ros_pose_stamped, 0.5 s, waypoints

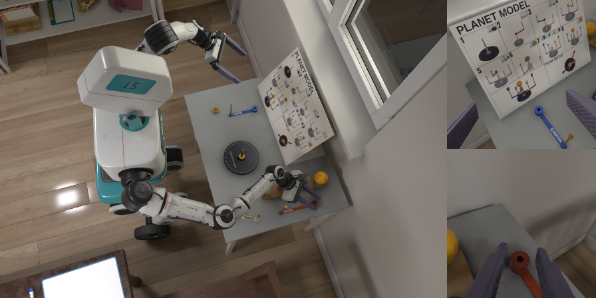R 736 -275 31, 69 -43 -59, -53 -85 0, 42. L 481 281 266, 69 -27 -68, -33 -94 4, 128. Base. Camera 256 -583 1646, 7 35 -93, 99 -14 3
right_pose: {position: {x: 0.7361, y: -0.2753, z: 0.0309}, orientation: {x: 0.857, y: -0.245, z: 0.436, w: 0.126}}
right_gripper: {position: 0.0420}
left_pose: {position: {x: 0.4809, y: 0.2812, z: 0.2658}, orientation: {x: 0.904, y: -0.148, z: 0.393, w: 0.084}}
left_gripper: {position: 0.1280}
base: {forward: 0.0000, left: 0.0000, turn_left: 0.000}

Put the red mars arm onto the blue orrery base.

right_pose: {position: {x: 0.7363, y: -0.2748, z: 0.0235}, orientation: {x: 0.857, y: -0.244, z: 0.436, w: 0.126}}
left_pose: {position: {x: 0.4810, y: 0.2813, z: 0.2657}, orientation: {x: 0.904, y: -0.148, z: 0.393, w: 0.084}}
